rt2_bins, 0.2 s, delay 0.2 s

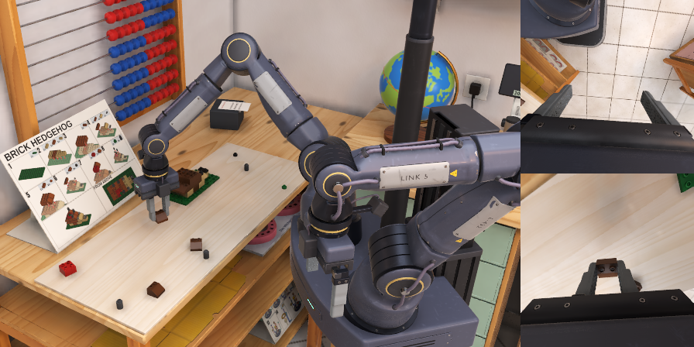R 458 -393 90, 0 0 -100, -93 -37 0, 30. L 241 270 337, 0 0 -100, 0 100 0, 110. Base. Camera 564 1016 1021, -23 -83 -50, -97 26 1

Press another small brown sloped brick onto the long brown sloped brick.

0 114 85 130 128 128 70 254 128 128 128 128 128 128 0 128 128 128
